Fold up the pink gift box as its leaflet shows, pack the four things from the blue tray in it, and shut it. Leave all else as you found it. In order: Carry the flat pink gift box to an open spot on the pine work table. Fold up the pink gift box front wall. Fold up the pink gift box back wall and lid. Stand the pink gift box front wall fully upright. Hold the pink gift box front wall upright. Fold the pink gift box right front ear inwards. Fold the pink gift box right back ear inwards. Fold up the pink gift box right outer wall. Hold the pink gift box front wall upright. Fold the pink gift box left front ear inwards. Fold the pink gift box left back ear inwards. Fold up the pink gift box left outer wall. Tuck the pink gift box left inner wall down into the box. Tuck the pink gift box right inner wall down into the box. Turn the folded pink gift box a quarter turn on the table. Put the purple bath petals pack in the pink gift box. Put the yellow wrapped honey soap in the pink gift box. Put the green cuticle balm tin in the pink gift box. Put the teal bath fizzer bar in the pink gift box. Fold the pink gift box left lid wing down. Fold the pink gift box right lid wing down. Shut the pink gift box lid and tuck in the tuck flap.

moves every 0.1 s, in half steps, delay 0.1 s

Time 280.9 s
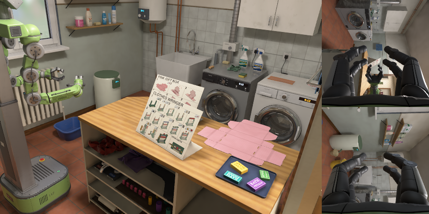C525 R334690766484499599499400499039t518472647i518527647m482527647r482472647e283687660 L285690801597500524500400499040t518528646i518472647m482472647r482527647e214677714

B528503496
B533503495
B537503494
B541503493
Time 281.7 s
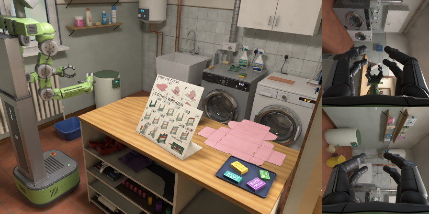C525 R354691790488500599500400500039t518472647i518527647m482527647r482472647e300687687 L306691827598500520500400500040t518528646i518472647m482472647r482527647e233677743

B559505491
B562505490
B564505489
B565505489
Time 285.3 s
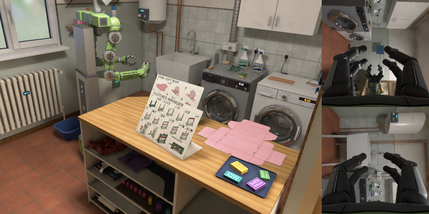C525 R471691887516500599500400500039t518472647i518527647m482527647r482472647e389687802 L436691937600500492500400500040t518528646i518472647m482472647r482527647e339677874

B550509449
B554509445
B558509442
B561510438
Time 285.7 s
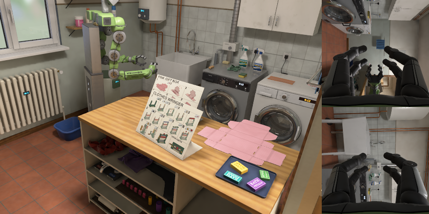C525 R496691884532500595499400500039t518472647i518527647m482527647r482472647e402687815 L469691938597500476500400500040t518528646i518472647m482472647r482527647e367677895

B563510436
B565510434
B567510433
B568511431
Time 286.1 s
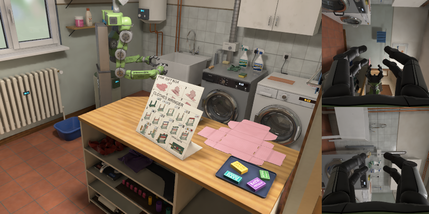C525 R519691877547500588500400500039t518472647i518527647m482527647r482472647e413687823 L501691935592500460500400500040t518528646i518472647m482472647r482527647e390677907

B569510430
B569510430
B569510431
B568511431
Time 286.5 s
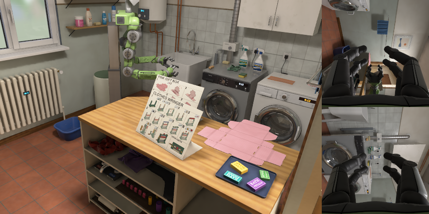C525 R546691863564500577500400500039t518472647i518527647m482527647r482472647e431687831 L540691924582500443500400500040t518528646i518472647m482472647r482527647e425677918

B566511433
B564510434
B563510436
B560510439
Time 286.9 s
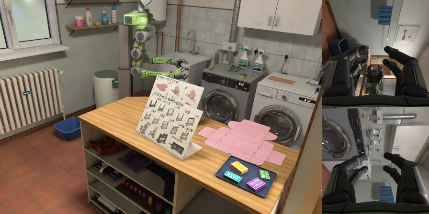C525 R571691842579500561500400500039t518472647i518527647m482527647r482472647e454687837 L579691903567500426500400500040t518528646i518472647m482472647r482527647e470677923

B557509442
B554508445
B551508449
B546509453
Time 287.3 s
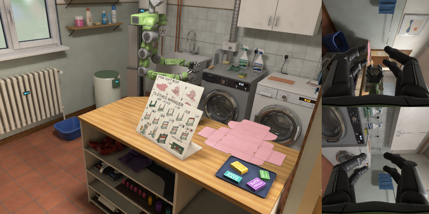C525 R586691825587500549500400500039t518472647i518527647m482527647r482472647e466687837 L602691884556500417500400500040t518528646i518472647m482472647r482527647e493677920

L496498499 B541508458
B537507462
B532506467
B527505472
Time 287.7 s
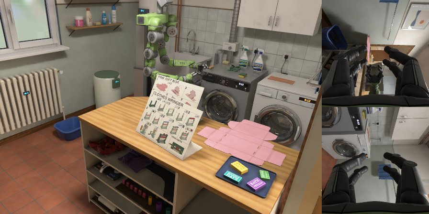C525 R596691808593500536500400500039t518472647i518527647m482527647r482472647e481687836 L621691863544500410500400500040t518528646i518472647m482472647r482527647e519677914

B522504478
B517503483
B511503489
B505501494
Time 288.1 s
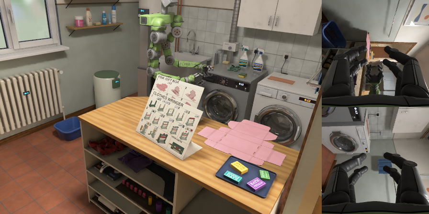C525 R600691799595500530500400500039t518472647i518527647m482527647r482472647e486687835 L628691853538500408500400500040t518528646i518472647m482472647r482527647e528677911

B504502495
B508505490
B515510480
B523515470
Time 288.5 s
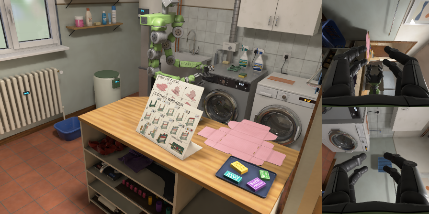C525 R600690797596499528499400500039t518472647i518527647m482527647r482472647e489687835 L629690851536500407500400500040t518528646i518472647m482472647r482527647e533677911

B531519460
B538523452
B544526444
B549529437
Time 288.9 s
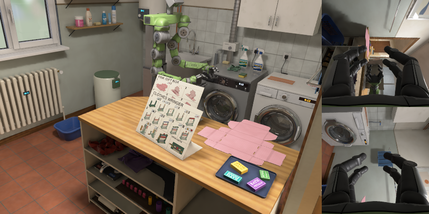C525 R606691787599500516500400500039t518472647i518527647m482527647r482472647e501687838 L642691836524500403500400500040t518528646i518472647m482472647r482527647e555677907

B554532430
B558534425
B561535422
B563535420
